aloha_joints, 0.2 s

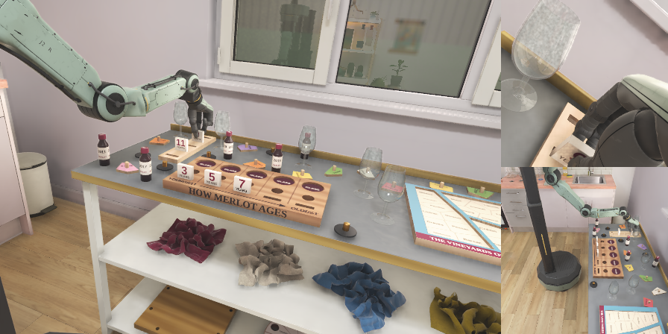R joints 29 39 61 7 -61 -10, 766 -331 55, 5 -2 -100, 94 -33 6, 11, tips 19 38 149, 31 68 150, 8 69 150, -13 49 80. Torso joints 585. Base. Camera -503 -514 436, 92 -3 -38, 0 -100 8
[0.505, 0.688, 1.073, 0.124, -1.069, -0.183, 0.09, 0.019, 0.038, 0.149, 0.031, 0.068, 0.150, 0.008, 0.069, 0.150, -0.013, 0.049, 0.080, 0.585, 0.000, 0.000, 0.000]

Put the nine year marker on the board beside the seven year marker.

[0.505, 0.688, 1.073, 0.124, -1.069, -0.183, 0.00, 0.021, 0.053, 0.144, 0.030, 0.064, 0.148, 0.008, 0.061, 0.147, -0.013, 0.049, 0.077, 0.585, 0.000, 0.000, 0.000]
